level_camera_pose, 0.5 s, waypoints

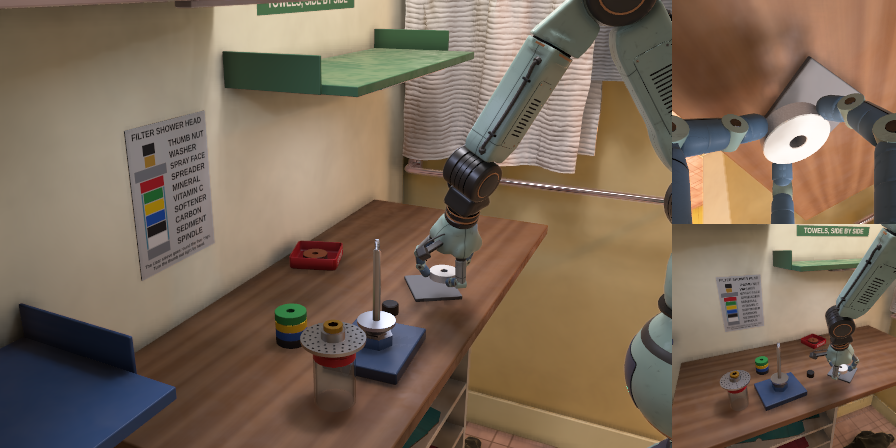R 207 535 1193, -7 92 39, -18 -40 90, 47, tips 0 -22 135, 33 17 147, -32 17 147. Base. Camera 599, 0 34 94, 100 1 0
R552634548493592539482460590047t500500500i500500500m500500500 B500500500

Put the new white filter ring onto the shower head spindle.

R533597520481593532453463580033t500502499i489495497m512496497
